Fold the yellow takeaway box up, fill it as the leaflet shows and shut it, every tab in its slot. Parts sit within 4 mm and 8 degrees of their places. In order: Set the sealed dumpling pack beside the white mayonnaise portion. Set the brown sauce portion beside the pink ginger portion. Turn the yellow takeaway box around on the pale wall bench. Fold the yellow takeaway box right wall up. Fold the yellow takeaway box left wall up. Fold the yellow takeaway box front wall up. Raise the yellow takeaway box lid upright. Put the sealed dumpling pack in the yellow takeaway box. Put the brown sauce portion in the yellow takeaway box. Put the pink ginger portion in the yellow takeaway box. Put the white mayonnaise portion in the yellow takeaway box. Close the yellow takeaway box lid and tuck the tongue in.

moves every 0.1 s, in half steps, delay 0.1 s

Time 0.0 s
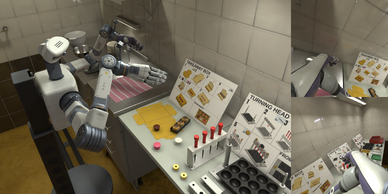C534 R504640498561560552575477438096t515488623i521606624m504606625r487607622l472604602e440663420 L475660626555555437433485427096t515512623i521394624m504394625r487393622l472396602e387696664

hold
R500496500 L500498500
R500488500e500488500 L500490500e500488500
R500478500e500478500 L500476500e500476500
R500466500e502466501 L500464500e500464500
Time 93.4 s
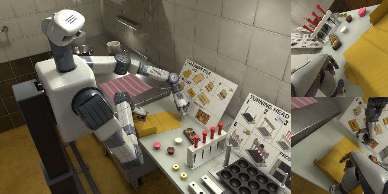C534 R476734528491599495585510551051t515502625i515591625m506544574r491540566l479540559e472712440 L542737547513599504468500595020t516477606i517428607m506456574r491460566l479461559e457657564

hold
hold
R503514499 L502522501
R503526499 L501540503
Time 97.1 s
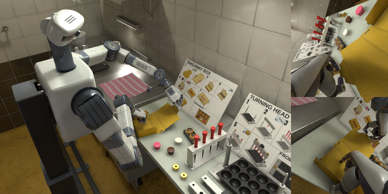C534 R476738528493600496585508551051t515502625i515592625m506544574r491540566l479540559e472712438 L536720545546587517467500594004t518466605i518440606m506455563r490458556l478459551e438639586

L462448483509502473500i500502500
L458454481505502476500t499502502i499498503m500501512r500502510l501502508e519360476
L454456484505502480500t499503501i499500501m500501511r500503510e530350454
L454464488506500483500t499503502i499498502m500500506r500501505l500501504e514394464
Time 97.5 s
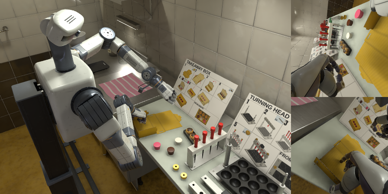C534 R476738528493600496585508551051t515502625i515592625m506544574r491540566l479540559e472712438 L528710541562576521468500595001t518464605i518440607m506457569r490459561l479460555e440614583

L473480495m500500502r500500502l500500502
Ri501501500 L490496502t500501501m500500502r500500502
Ri500501501 Lm500500502r500500502
Lr500500501
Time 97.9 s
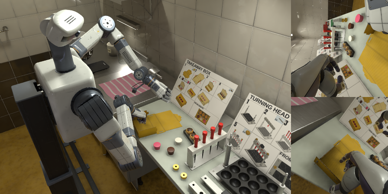C534 R476738528493600496585508551051t515502625i515592625m506544574r491540566l479540559e472712438 L523705540566571523467500594003t517466606i518439608m506457573r490460565l479461559e439608581

Ri501501500
R502502501500500500500
hold
hold
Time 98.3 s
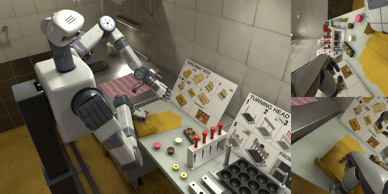C534 R476738528493600497585507551051t515502625i515592626m506544574r491540566l479540559e472712438 L523706540566572523467500595004t517467606i518439608m506456574r490460566l479461559e440608581

Ri499500500
hold
L498498499
R500506500496500503500i500499500 L482490495501500494500e487496507
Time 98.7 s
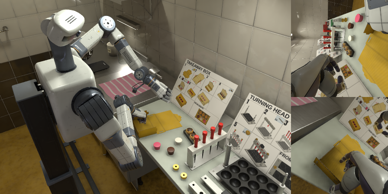C534 R476738528493600497585508551051t515502625i515592626m506544574r491540566l479540559e472712438 L524706540566572523467500595004t517467606i518439608m506456574r490460566l479461559e439608581

R498510499495500506500 L467482490504500488500e470494519
R496512498 L470482494e474496516
Ri500499500 Le487498507
L499500502
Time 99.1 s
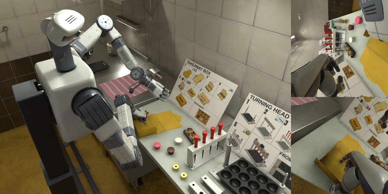C534 R476738528492600496585509551052t515502625i514594625m506544574r491540566l479540559e472712438 L519702539570568524467500595004t517467606i518439608m506456574r490460566l479461559e435607583

Ri501496500 L502504501500500500500
L502502501
hold
Ri501496501 Lt500510500i499490500
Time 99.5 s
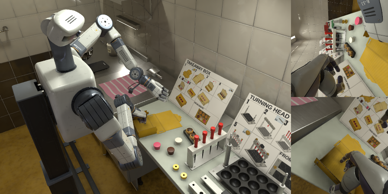C534 R476738528492600496585509551051t515502625i514593624m506544574r491540566l479540559e472712438 L519703539570568524467500595004t517467606i518439608m506456574r490460566l479461559e436607583

Lt498518504i497478506
Lt499519512i497472516
Ri502495502 Lt498523516i498477515
Lt501517513i500488509
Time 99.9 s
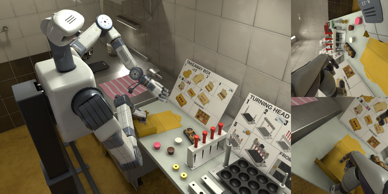C534 R476738528492600496585509551052t515502625i514593625m506544574r491540566l479540559e472712438 L519702539570568524467500595030t516483612i515419617m506456574r490460566l479461559e435607583

Ri502495501 Lt501512506i501496502
Lt500504502
Ri501494501 Lt500502500
Ri501494501 Lt499501500
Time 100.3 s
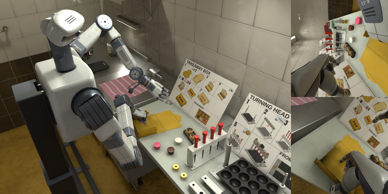C534 R476738528492600496586509551051t515502625i515592625m506544574r491540566l479540559e472712438 L519703539570568524467500595054t516500624i515406625m506456574r490460566l479461559e436607583

hold
R497512496496498504500 Lt499500500
hold
Ri502494500 L505494503
L517478506
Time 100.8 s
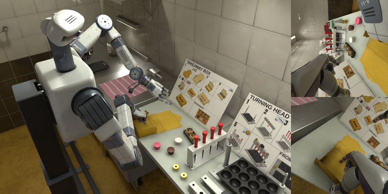C534 R476738528492600496585509551051t515502625i515592626m506544574r491540566l479540559e472712438 L519703539570568524467500595054t515501624i515406625m506456574r490460566l479461559e436607583

L521472508
R496512498i501493501 L514482507
L504494502
hold
